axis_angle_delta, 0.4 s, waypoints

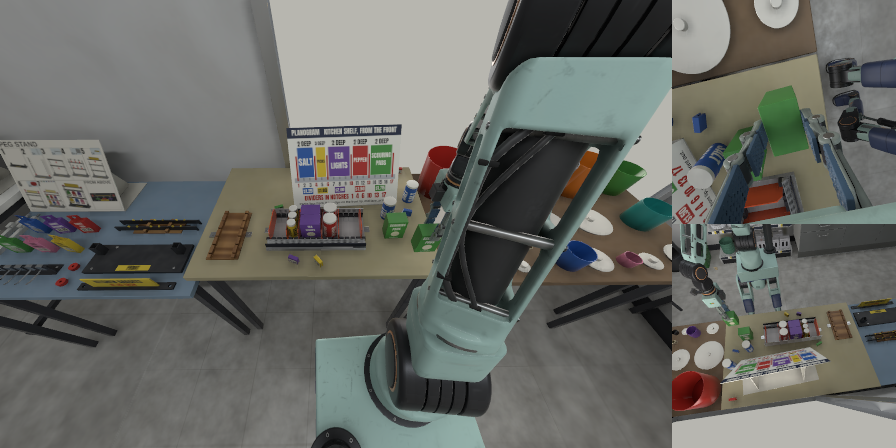R 382 -185 949, 0 0 -100, -100 2 0, 45. Base. Camera -4 130 1477, 62 -4 -78, -7 -100 0

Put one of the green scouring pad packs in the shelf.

position: 4.3 11.9 5.9; rotation: -0.29 -0.05 -0.95 0.8; gripper: 4.0
